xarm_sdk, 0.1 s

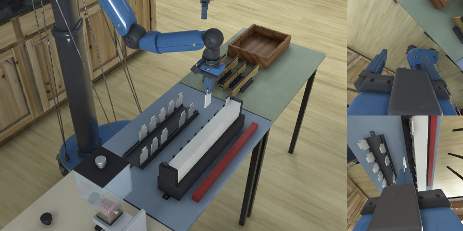R 554 -355 250, -1 0 -100, 88 -48 0, 3. L 501 395 202, 0 0 -100, 0 -100 0, 94. Base. Camera 552 -1627 1202, -8 75 -65, 99 11 0
right.set_servo_cartesian([554.3, -355.3, 250.4, -179.8, 0.3, 61.3])
right.set_gripper_position(25)
left.set_servo_cartesian([500.8, 395.2, 201.7, -180.0, 0.0, 0.0])
left.set_gripper_position(850)
base.move(0.0, 0.0, 0.0)

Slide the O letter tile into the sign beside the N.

right.set_servo_cartesian([596.8, -337.1, 249.6, -180.1, 0.1, 61.3])
right.set_gripper_position(0)
left.set_servo_cartesian([500.8, 395.3, 201.7, -180.0, 0.0, 0.0])
base.move(0.1, 0.0, 0.0)
